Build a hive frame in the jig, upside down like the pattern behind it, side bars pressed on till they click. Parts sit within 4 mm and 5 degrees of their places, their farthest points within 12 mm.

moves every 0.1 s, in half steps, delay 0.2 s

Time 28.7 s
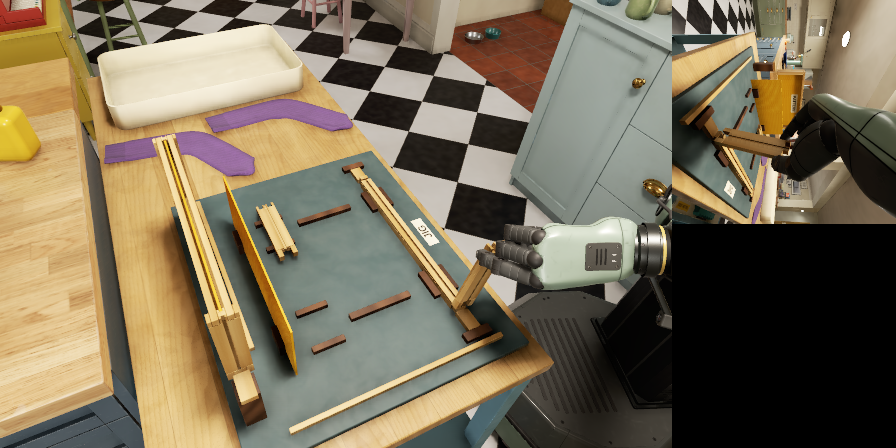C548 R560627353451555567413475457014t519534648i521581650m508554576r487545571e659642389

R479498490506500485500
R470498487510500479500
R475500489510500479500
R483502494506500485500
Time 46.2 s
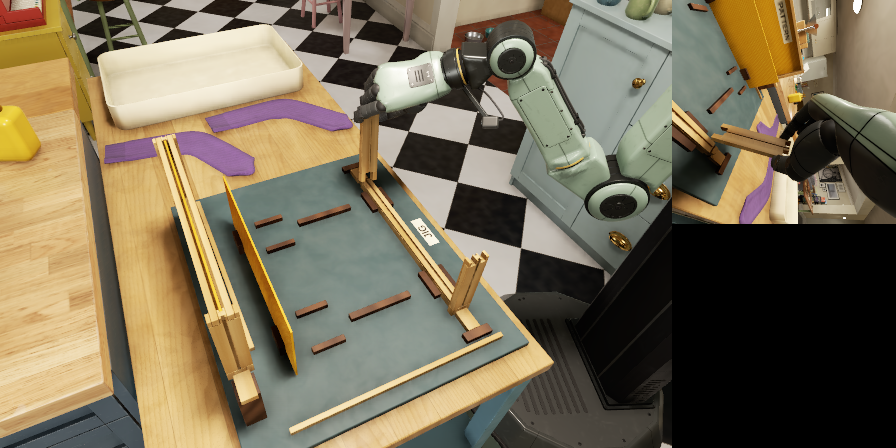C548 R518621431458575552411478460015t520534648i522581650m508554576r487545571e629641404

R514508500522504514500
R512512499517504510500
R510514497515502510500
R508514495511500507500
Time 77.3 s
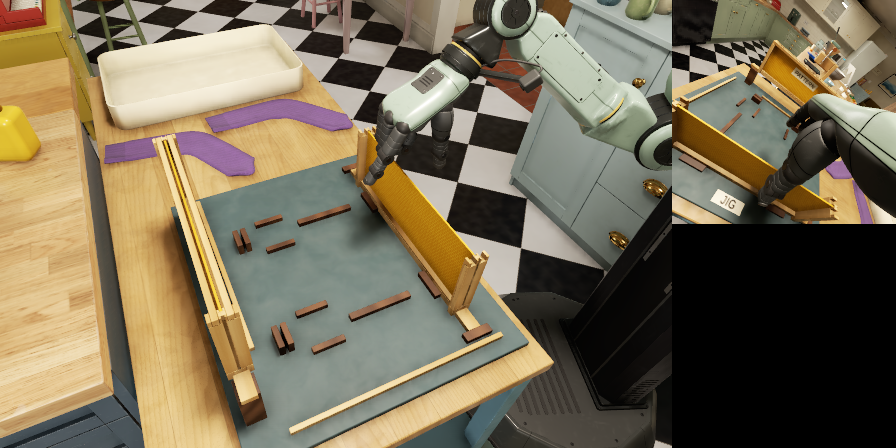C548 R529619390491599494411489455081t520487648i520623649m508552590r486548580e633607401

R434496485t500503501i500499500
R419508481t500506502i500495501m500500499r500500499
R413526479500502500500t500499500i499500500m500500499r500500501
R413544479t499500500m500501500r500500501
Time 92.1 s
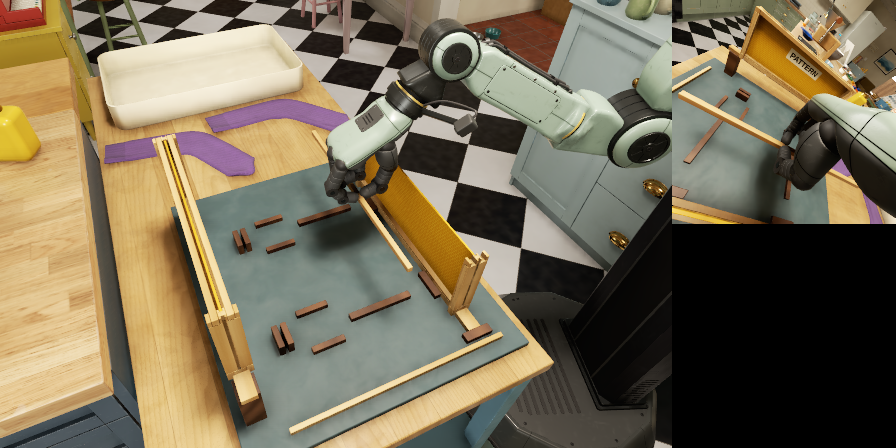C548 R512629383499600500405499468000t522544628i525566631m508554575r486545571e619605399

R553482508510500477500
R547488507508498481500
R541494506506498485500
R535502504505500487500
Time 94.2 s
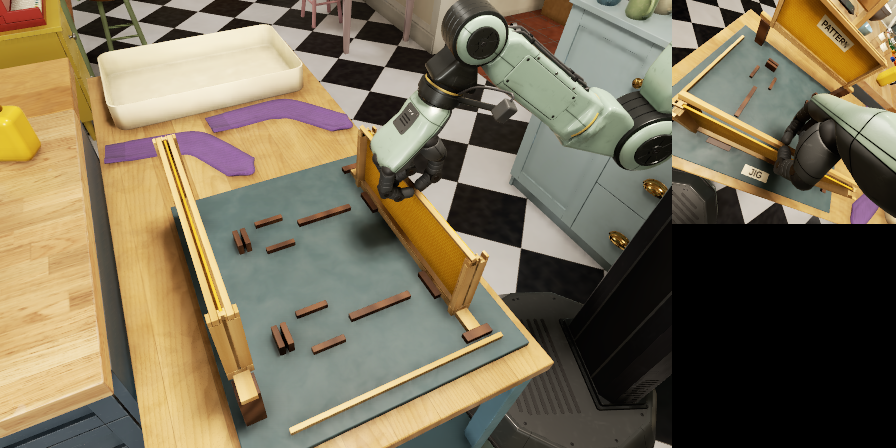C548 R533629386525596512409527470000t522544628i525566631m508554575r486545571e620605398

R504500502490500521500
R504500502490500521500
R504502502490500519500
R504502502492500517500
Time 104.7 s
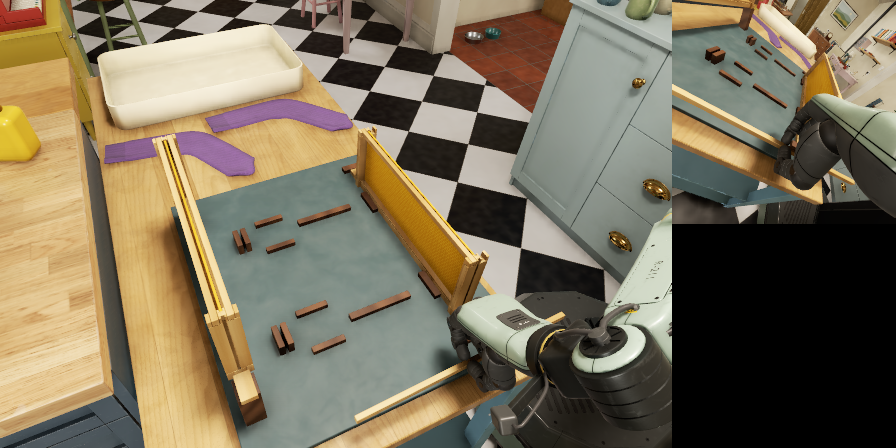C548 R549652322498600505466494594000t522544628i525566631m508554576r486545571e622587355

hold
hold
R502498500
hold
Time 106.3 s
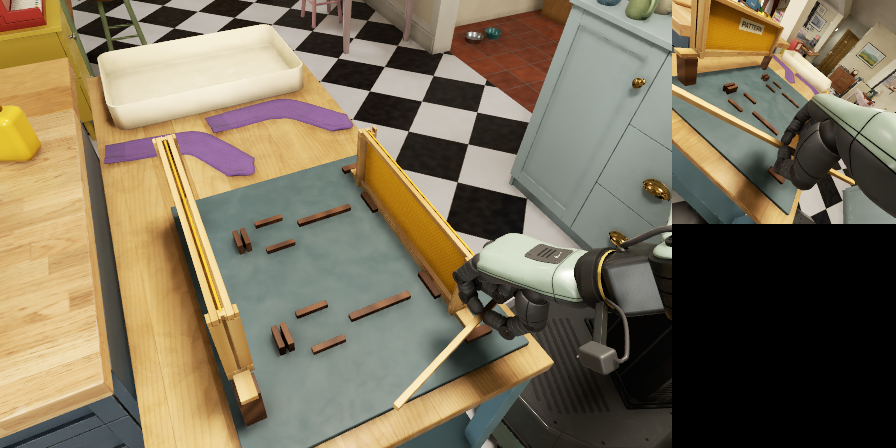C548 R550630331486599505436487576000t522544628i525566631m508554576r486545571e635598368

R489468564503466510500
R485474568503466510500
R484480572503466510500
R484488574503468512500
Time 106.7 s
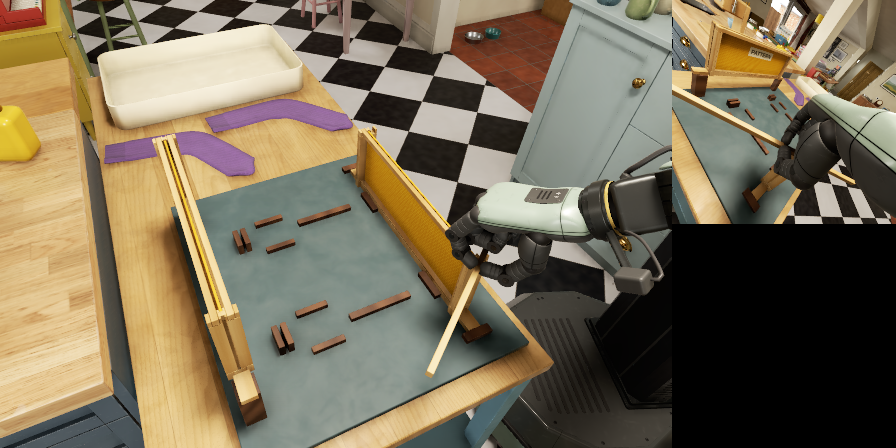C548 R548621344479598503419481556000t522544628i525566631m508554576r486545571e644604381

R482494574503468512500
R480498575503466512500
R480502575503466510500
R482506572503468510500
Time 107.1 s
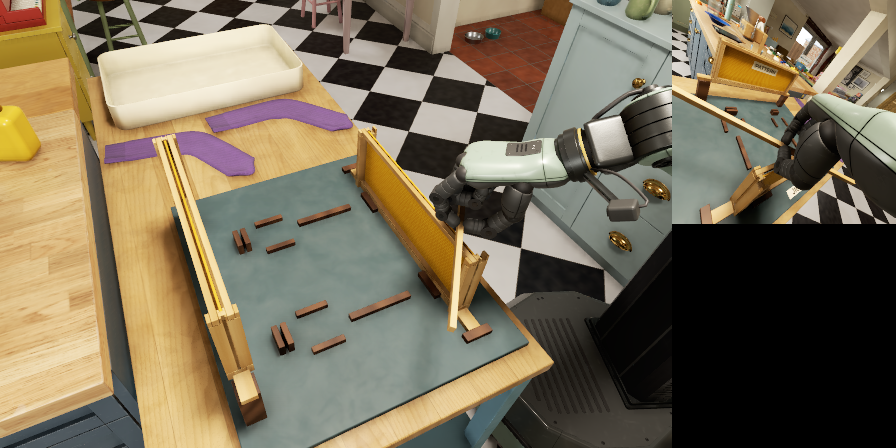C548 R544618360472596499409474533000t522544628i525566631m508554576r486545571e654607394

R481508568501470510500
R481512564501470510500
R483514560503472510500
R484514554503474510500
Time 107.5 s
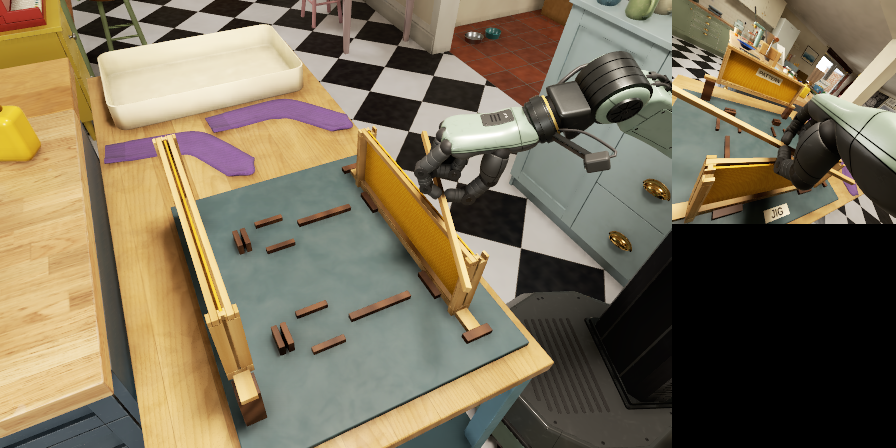C548 R540620375467594493406467509000t522544628i525566631m508554576r486545571e664608401

R487514548503474508500
R490514539503478508500
R492512533501480508500
R493512525501482506500
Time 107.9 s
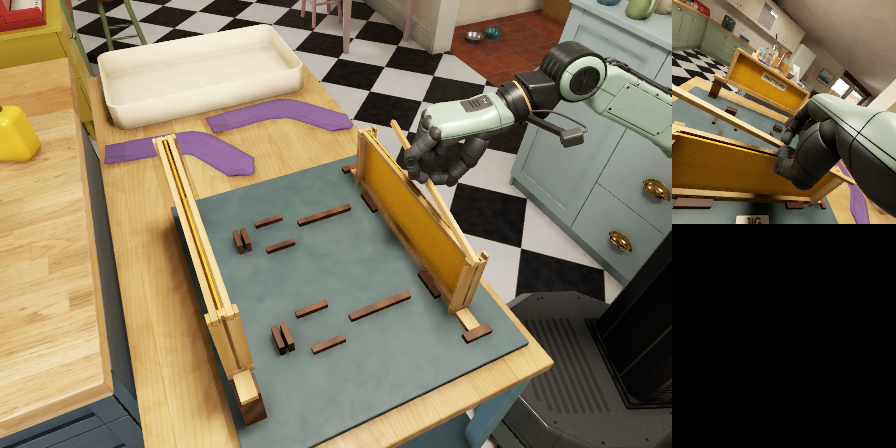C548 R536622385463592488408462491000t522544628i525566631m508554576r486545571e667608400

R494510519502486504500
R495510511502488502500
R497508506500490502500
R498504504500492502500
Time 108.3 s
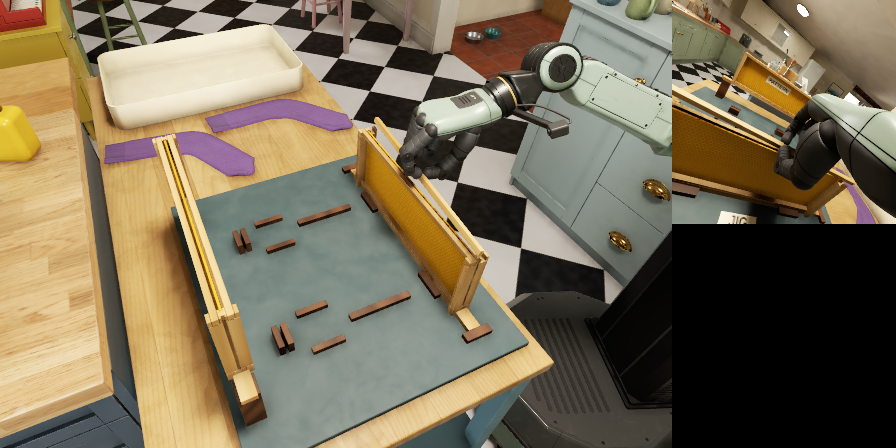C548 R535625391461590483412458478000t522544628i525566631m508554576r486545571e665608400

R500504502
R502502500500498500500
R502502500
hold
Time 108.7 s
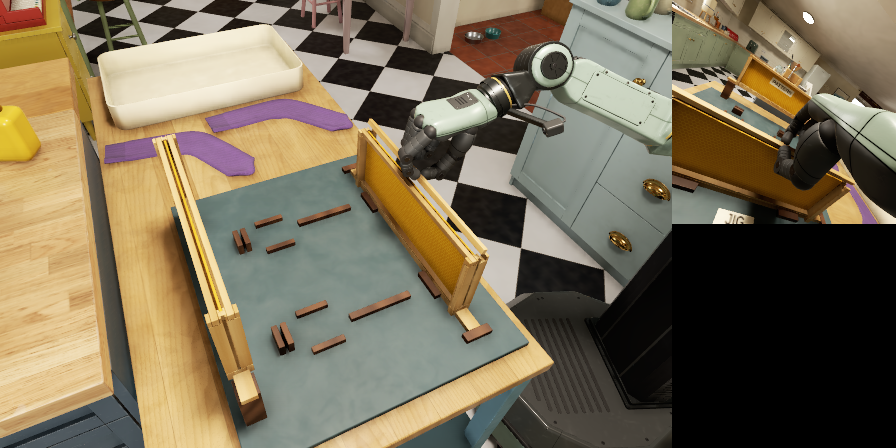C548 R534626392461590482414457473000t522544628i525566631m508554576r486545571e663608400

hold
R500502500500500502500
R502504500498500504500
R502506500496500504500
R502508500498500504500
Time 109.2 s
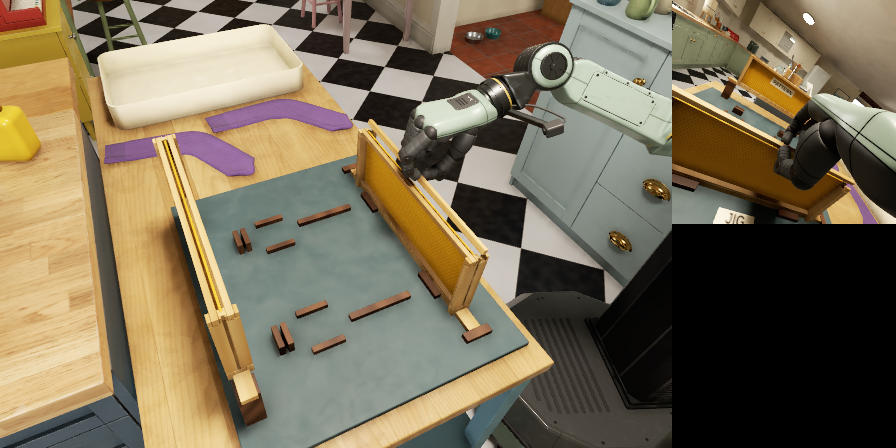C548 R534626392460590482414456473000t522544628i525566631m508554576r486545571e664608400

R500506502
R502504502
R502502502500500498500
R502502500503500494500
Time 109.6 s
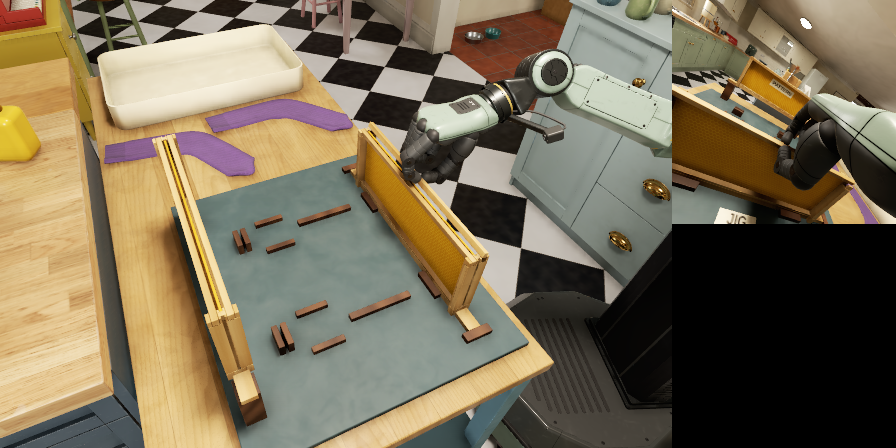C548 R535628392458589480415454473000t522544628i525566631m508554576r486545571e666608400

R500500498507500487500
R498500498508500481500
R496500500510500479500
R496500498510500479500
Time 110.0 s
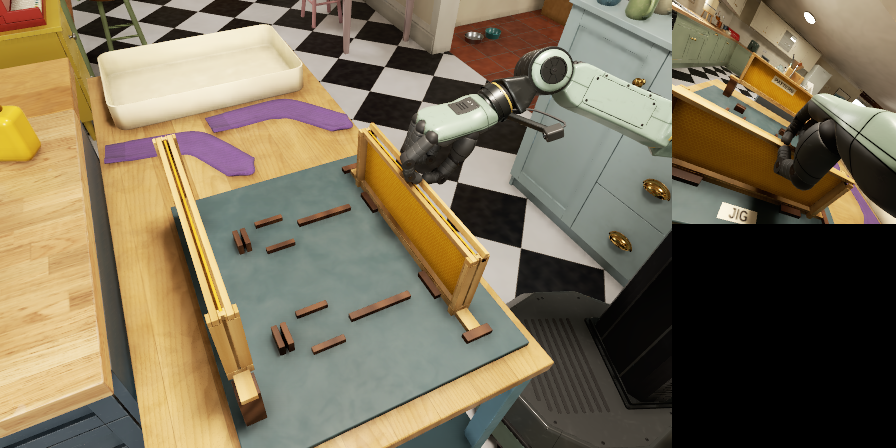C548 R535628392461590482414457473000t522544628i525566631m508554576r486545571e664608400

R496498498510500481500
R498496498508500483500
R500498498505500489500
hold
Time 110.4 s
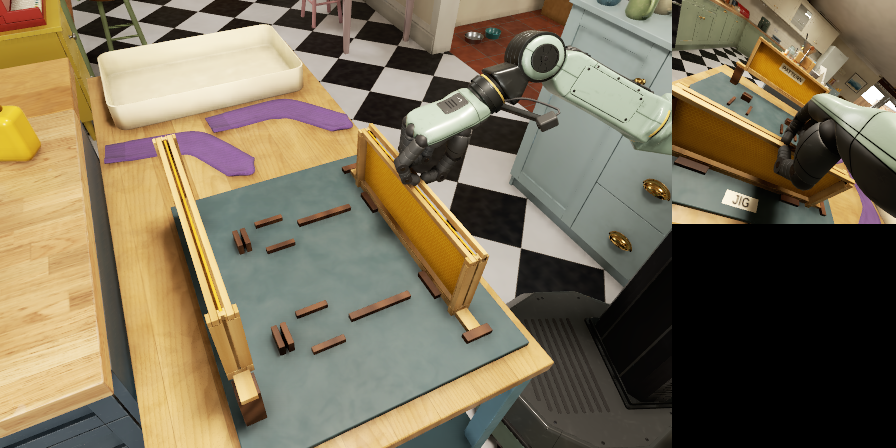C548 R535629392477597489408475470000t522544628i525566631m508554576r486545571e656608401

R500500500
hold
Rt502514493i503487492
Rt501505498i501495498
Rt500499500i500501500
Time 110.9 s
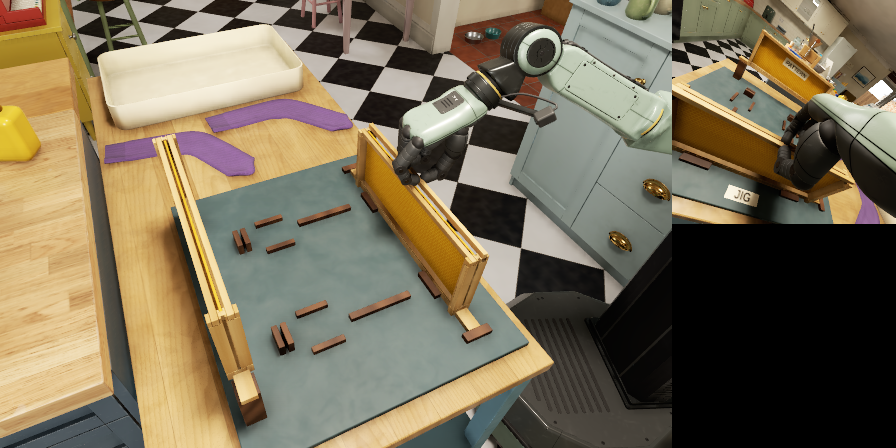C548 R535629392482598491407480470000t522544628i525566631m508554576r486545571e653607402

hold
Rt500499500i500501500
Rt500499500i500501500
Rt500497500i499503500
Rt500494500i499507499m500499504r500501503
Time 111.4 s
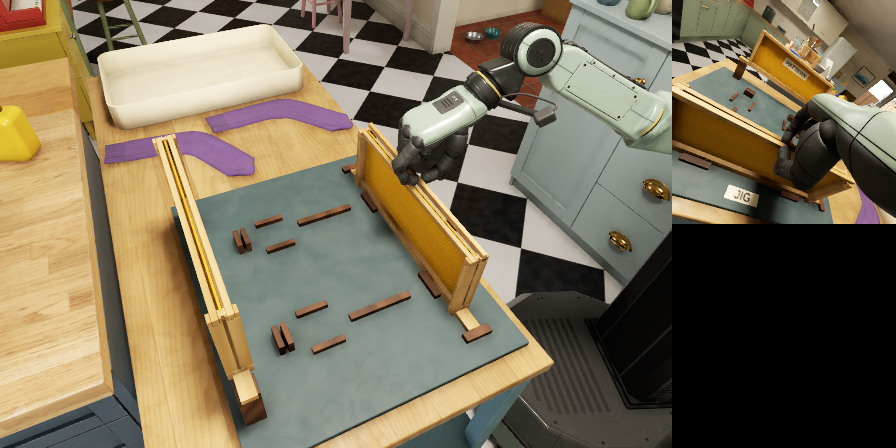C548 R535629392481598491407480470000t522543629i525567632m508554576r486545571e653607401

Rt500496500m500500507r500502505
Rt501499500i500503499m500500507r500502505
R500498500m499500507r500502505
R500490500t500501500m499499506r500501504
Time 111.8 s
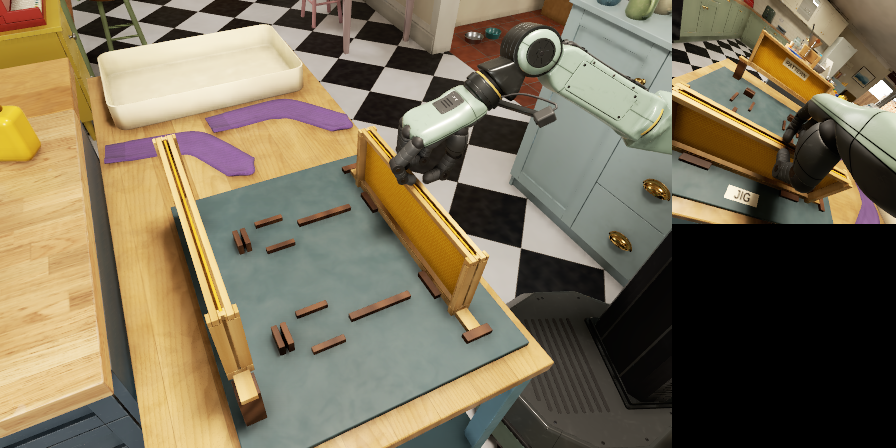C548 R535629392481598491407480470006t522538629i524573631m508553580r486546574e653607401

R500480500m500500503r500501503
R500476500m500500502
R500476500m500500502
R500484500
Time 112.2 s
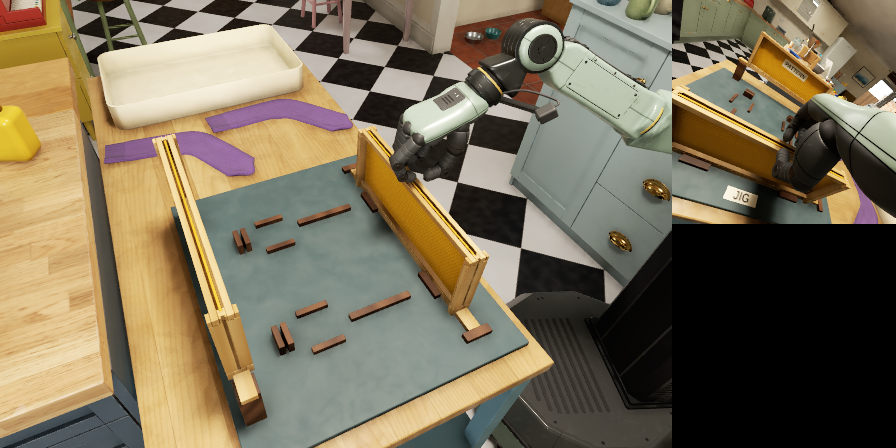C548 R535626392481598491407480470005t522539629i524574630m508553587r486548579e652607402

hold
hold
R513490507t500498500i499502500
R528476513t500494500i499505500
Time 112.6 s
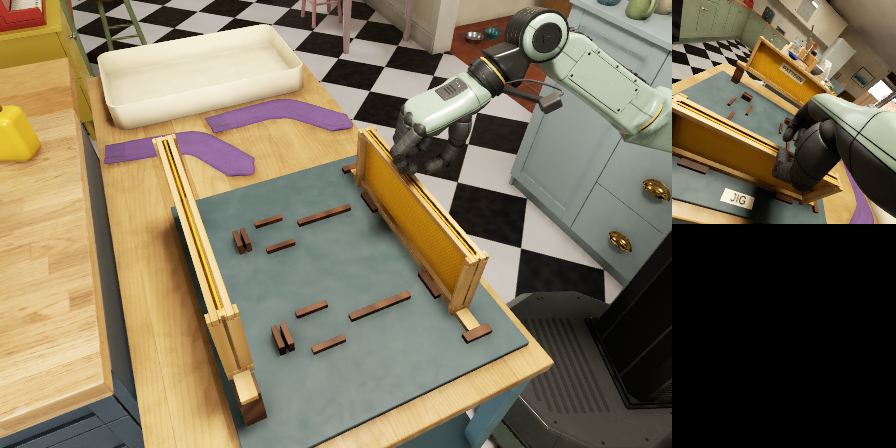C548 R535623392481598491407480470005t522539629i524574630m508553589r486548580e651607402

R540464520t500491500i499508500
R549458523t500489500i499510500
R547460521t500490502i499509500
R540466518t500494500i499506500
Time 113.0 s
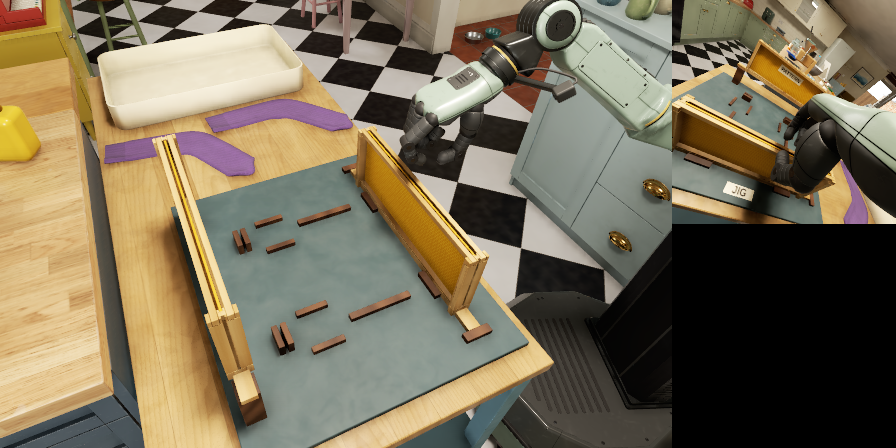C548 R540618395481598491407479470013t522534629i523579630m508553589r486548580e654607402

R530474515
R521480510
R511490507
hold
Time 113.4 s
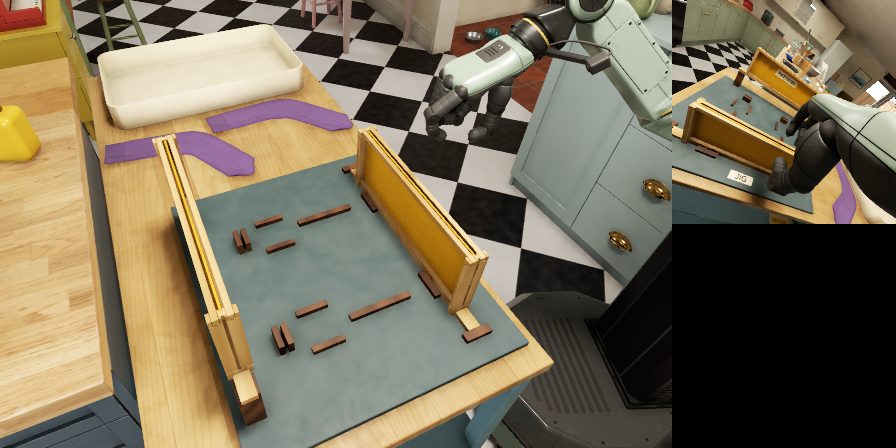C548 R549611399481598491407479470027t522524629i522588630m508553589r486548580e657608402

R500500500
hold
hold
hold
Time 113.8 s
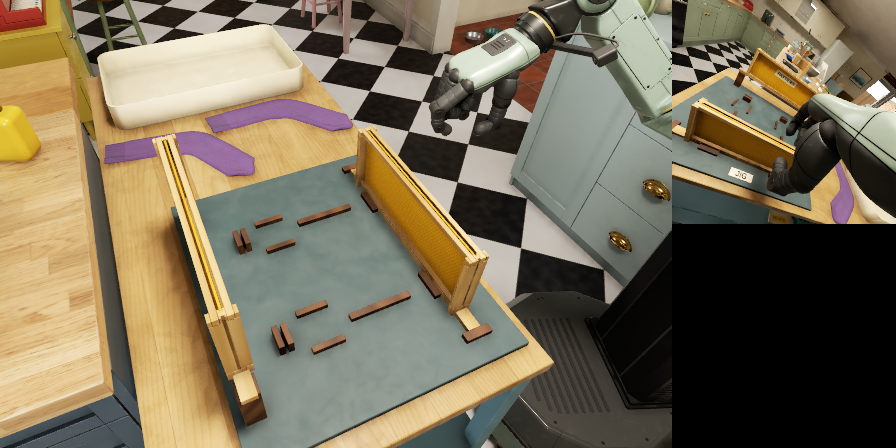C548 R551609400481598491407480470027t522524629i522588630m508553589r486548580e657608402

hold
hold
hold
hold
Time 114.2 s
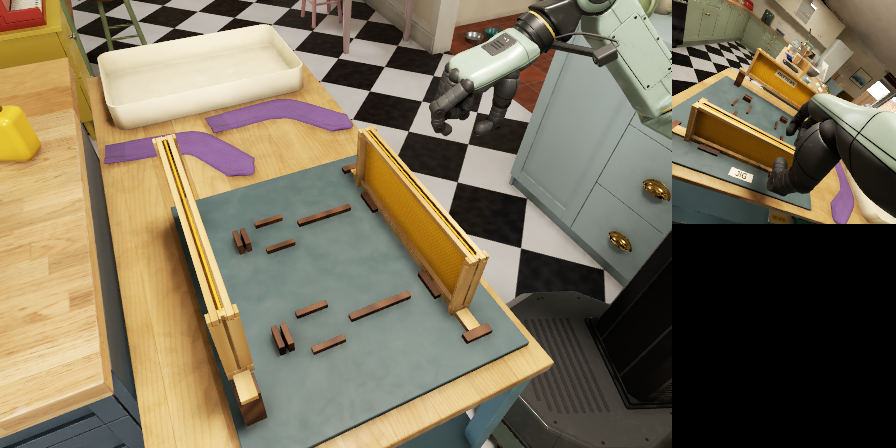C548 R551609400481598491407480470027t522524629i522588630m508553589r486548580e657608402

hold
hold
hold
hold
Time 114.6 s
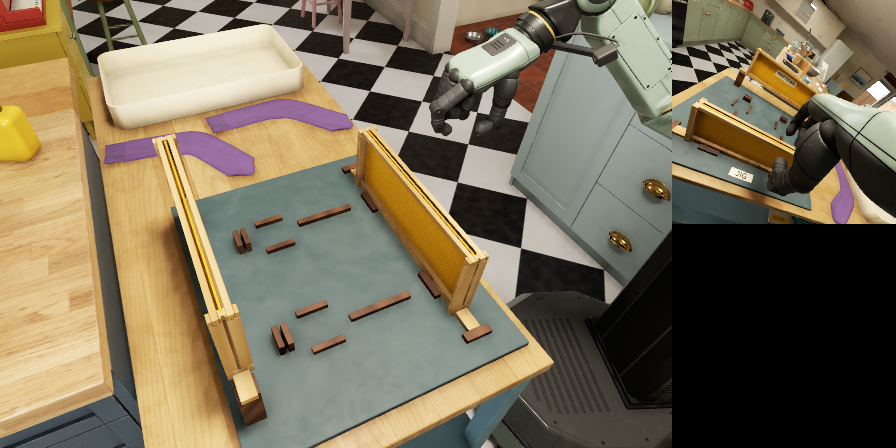C548 R551609400481598491407480470027t522524629i522588630m508553589r486548580e657608402

done
